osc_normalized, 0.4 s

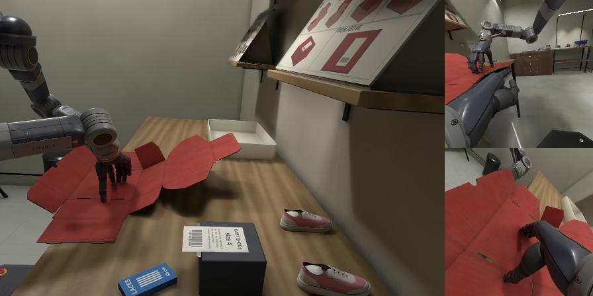R 468 -121 815, 1 3 -100, -2 100 3, 96, tips 15 -12 122, 21 106 124, 4 107 125, -13 107 122, -28 104 102. L 270 71 769, -40 -59 -70, -39 80 -46, 0, tips 27 -84 88, 26 -143 98, 5 -40 64, -10 -38 59, -25 -28 64. Base. Camera 690 -889 1193, 10 95 -30, 99 -8 9

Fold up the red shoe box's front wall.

[0.000, 0.000, 0.000, 0.000, 0.000, 0.000, -0.85, 0.000, 0.000, 0.000, 0.000, 0.000, 0.000, 0.000, 0.000, 0.000, 0.000, 0.000, 0.000, 0.000, 0.000, 0.000, -0.049, -0.017, 0.200, 0.067, 0.392, 0.175, 1.00, 0.000, 0.000, 0.000, 0.002, -0.009, -0.011, 0.000, 0.000, 0.000, 0.000, 0.000, 0.000, 0.008, -0.026, -0.034, 0.000, 0.000, 0.000]
